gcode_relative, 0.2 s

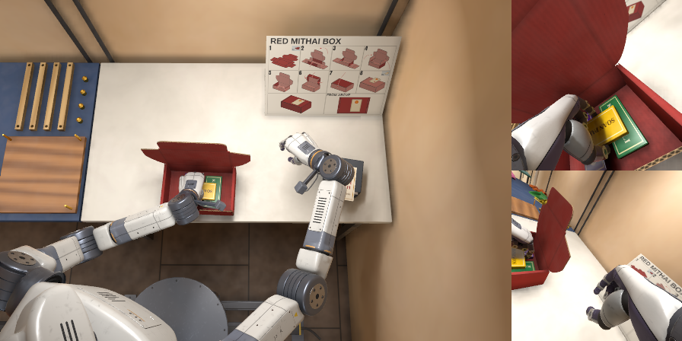R 699 -123 977, 3 29 -96, 40 88 27, 14, tips 15 26 124, 15 67 125, 6 43 74, -10 40 66, -22 39 59. L 498 85 832, 0 0 -100, -90 -44 0, 36, tips 14 -12 124, 15 -81 125, 6 -45 63, -10 -43 56, -22 -42 51. Base. Camera 278 -241 2188, 26 14 -96, 48 -88 0

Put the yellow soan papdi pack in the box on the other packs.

T1 G91 G1 X0.0 Y0.0 Z0.0 A0.0 B0.0 C0.0 S14.6
T2 G91 G1 X0.4 Y0.0 Z-0.1 A0.0 B0.0 C0.0 S40.0
T2 M100 (thumb) 0.0 6.2 0.1
T2 M100 (index) -0.3 -6.3 0.2
